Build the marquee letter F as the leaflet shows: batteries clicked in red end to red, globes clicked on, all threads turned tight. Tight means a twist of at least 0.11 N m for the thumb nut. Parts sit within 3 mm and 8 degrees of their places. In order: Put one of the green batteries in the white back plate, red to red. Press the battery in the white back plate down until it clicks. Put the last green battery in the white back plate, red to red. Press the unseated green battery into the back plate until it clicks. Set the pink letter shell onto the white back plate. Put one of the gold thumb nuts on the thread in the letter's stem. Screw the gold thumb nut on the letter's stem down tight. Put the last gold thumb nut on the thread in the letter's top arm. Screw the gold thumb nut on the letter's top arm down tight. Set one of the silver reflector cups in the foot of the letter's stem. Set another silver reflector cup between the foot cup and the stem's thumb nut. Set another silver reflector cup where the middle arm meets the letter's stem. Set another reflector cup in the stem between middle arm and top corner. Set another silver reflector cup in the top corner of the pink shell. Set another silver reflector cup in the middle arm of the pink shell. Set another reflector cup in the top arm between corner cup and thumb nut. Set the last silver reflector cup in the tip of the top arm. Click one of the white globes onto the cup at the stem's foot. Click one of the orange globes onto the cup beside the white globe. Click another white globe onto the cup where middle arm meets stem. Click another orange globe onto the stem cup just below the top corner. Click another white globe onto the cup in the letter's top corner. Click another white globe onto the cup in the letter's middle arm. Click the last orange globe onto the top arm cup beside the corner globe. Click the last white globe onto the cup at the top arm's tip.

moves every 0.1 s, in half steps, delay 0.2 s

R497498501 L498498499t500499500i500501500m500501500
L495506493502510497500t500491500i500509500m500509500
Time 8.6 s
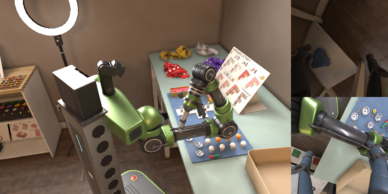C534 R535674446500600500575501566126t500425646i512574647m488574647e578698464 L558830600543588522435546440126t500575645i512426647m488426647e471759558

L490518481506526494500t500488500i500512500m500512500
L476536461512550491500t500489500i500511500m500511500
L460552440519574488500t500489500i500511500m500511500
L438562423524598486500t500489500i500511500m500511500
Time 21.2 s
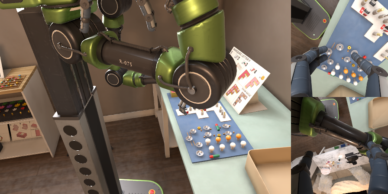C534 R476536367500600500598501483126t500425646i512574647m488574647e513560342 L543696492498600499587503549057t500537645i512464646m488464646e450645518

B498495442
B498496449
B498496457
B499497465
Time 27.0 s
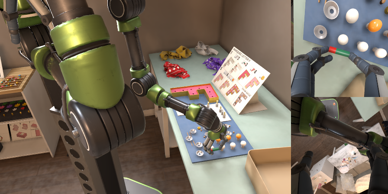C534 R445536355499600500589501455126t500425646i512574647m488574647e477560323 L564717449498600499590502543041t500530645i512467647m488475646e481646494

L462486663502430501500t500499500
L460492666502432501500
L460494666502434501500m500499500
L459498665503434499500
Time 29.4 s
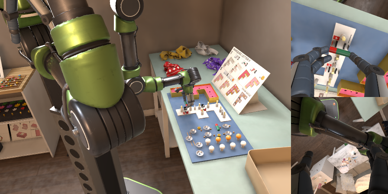C534 R445536356499600500589501455126t500425646i512574647m488574647e477560323 L544716541500600498469502595042t500531645i512468647m488474646e470646497

L499546502t500495499i500508499m500501500
L499538502t500493499i500510499m500503500
L499526502t500492499i500510498
Lt500493499i500509498
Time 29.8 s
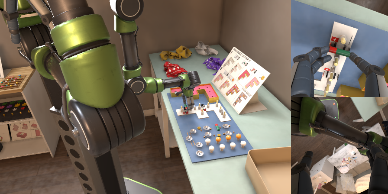C534 R445536356499600500589501455126t500425646i512574647m488574647e477560323 L545723542500600498469502595042t500530645i512469647m488475646e471646498

L497506501t500495499i500507498m500499500
Lt500499500i500505499m500496500
Lt500500501i500503500m500495501
hold
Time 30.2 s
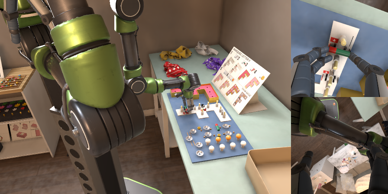C534 R445536356499600500589501455126t500425646i512574647m488574647e477560323 L545725542500600498469502595042t500530645i512468647m488475646e472646498

Lt500498500m500499500
Lt500499499i500501499m500501499
Lt500500499i500499499
Lt500502500i500498500m500499500
Lt500504500i500497500m500497500
Lt500505500i500496500m500495500
Lt500505500i500496500m500493500
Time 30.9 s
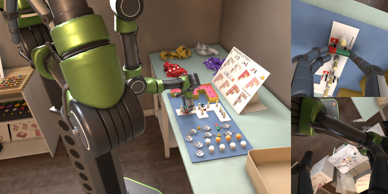C534 R445536356499600500589501455126t500425646i512574647m488574647e477560323 L544725542500600498469502595046t500532646i512466647m488472646e471646498

Lt500502500i500499500
L499496502i500501500m500496501
L499482502
L499468497
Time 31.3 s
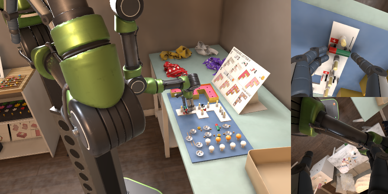C534 R445536356499600500589501455126t500425646i512574647m488574647e477560323 L544725542500600498469502595055t500537646i512463647m488466646e471646498

L503464479
L506470457
L507484447
L506496448499500497500
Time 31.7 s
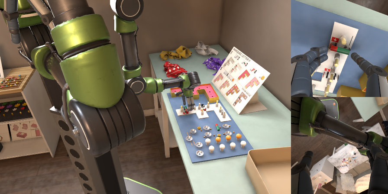C534 R445536356499600500589501455126t500425646i512574647m488574647e477560323 L545721540500600498469502595056t500537646i512464647m488464647e470646498

L504510465
L501520482
L500526496
L500528500
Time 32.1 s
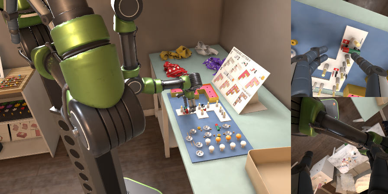C534 R445536356499600500589501455126t500425646i512574647m488574647e478560323 L546720532501600498469502595055t500537646i512464647m488464647e468646498

L499528502
L497528501
L497526501
L497520501
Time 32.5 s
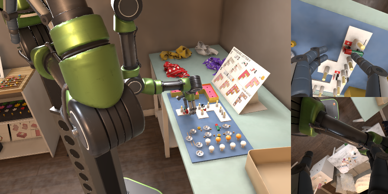C534 R444536355500600500589501455126t500425646i512574647m488574647e478560323 L546723532501600499469501595055t500536645i512464647m488464647e469646498

L497508501
L497492501t500501502
L497470501
L497450501
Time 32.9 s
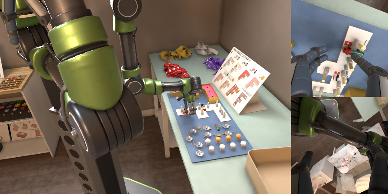C534 R444536355500600500589501455126t500425646i512574647m488574647e478560323 L546724532501600500469500595055t500536645i512464647m488464647e469646498

L497454501
L497470501t500500499
hold
hold
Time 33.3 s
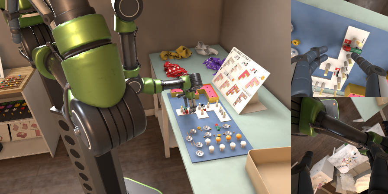C534 R445536356499600500589501455126t500425646i512574647m488574647e477560323 L546718532501600498469502595056t500537646i512464647m488464647e467646497

hold
hold
hold
L514500487500502500500t500501500i500499500m500499500
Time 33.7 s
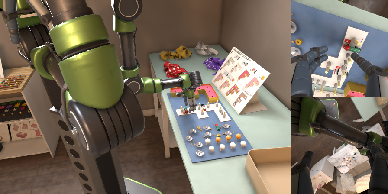C534 R445536356499600500589501455126t500425646i512574647m488574647e477560323 L546717532501600498469503595056t500537645i512464647m488464647e468646497

L532500472500504500500
L558500450500506500500
L578502432500508500500
L593504417499508502500
